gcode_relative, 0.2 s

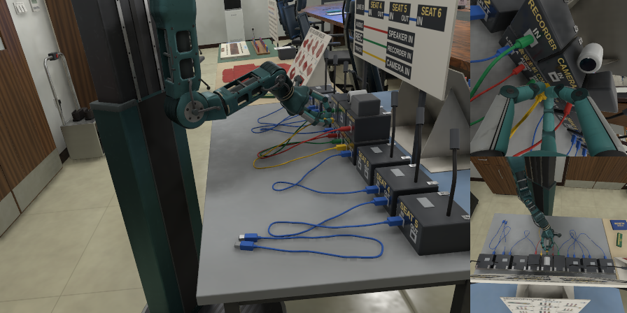R 298 353 115, 70 44 -56, 70 -58 41, 4, tips 0 -15 151, 1 1 145, -13 7 152. Base. Camera 631 -683 508, -50 75 -43, 85 51 -10

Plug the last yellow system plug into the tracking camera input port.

G91 G1 X0.5 Y-0.1 Z-0.2 A0.0 B0.0 C0.0 S0.0
M100 (thumb) 0.0 -3.0 2.0
M100 (index) 3.0 3.0 2.0
M100 (middle) -3.0 2.0 3.0
